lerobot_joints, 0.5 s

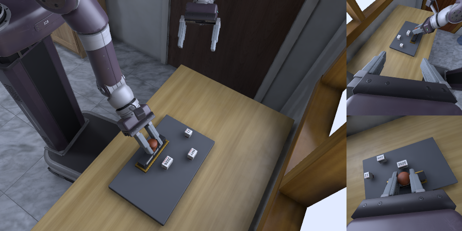R joints -17 40 86 48 -141 41 -5, 470 -161 866, 67 -23 -71, -32 -95 1, 30. L joints 18 55 10 99 75 55 7, 480 141 1027, 19 -77 -61, -98 -12 -16, 94. Torso joints 869. Base. Camera 623 -485 1546, -17 55 -82, 92 38 6
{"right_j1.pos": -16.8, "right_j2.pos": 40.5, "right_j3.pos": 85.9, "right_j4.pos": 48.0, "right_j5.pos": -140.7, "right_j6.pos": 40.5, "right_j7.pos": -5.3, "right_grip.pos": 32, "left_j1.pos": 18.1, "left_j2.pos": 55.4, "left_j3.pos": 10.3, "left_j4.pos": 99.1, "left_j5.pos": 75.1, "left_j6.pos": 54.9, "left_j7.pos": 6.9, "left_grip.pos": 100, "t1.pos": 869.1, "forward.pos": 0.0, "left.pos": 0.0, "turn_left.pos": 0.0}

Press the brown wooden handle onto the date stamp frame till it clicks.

{"right_j1.pos": -16.9, "right_j2.pos": 42.0, "right_j3.pos": 85.5, "right_j4.pos": 47.1, "right_j5.pos": -140.6, "right_j6.pos": 40.7, "right_j7.pos": -5.3, "right_grip.pos": 0, "left_j1.pos": 18.1, "left_j2.pos": 55.5, "left_j3.pos": 10.2, "left_j4.pos": 99.0, "left_j5.pos": 75.0, "left_j6.pos": 54.9, "left_j7.pos": 7.0, "left_grip.pos": 100, "t1.pos": 869.0, "forward.pos": 0.0, "left.pos": 0.0, "turn_left.pos": 0.0}
